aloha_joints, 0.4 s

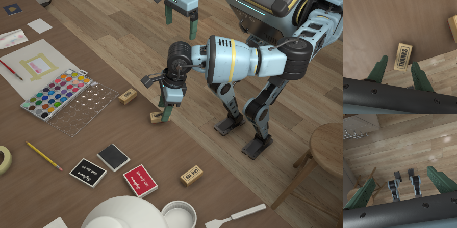R joints 152 17 -86 91 -67 100 -104, 497 -37 187, 0 0 -100, 0 -100 0, 110. L joints 136 20 -96 64 95 -78 14, 702 121 48, 20 -12 -97, -50 -86 0, 50. Torso joints 215. Camera 1155 691 820, -44 -52 -73, -76 65 0
[2.379, 0.348, -1.669, 1.120, 1.658, -1.353, 0.244, 0.45, 2.646, 0.301, -1.507, 1.583, -1.177, 1.742, -1.812, 1.00, 0.215]

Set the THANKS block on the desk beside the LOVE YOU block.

[2.373, 0.333, -1.668, 1.099, 1.658, -1.352, 0.246, 0.45, 2.645, 0.302, -1.507, 1.583, -1.177, 1.742, -1.813, 1.00, 0.215]
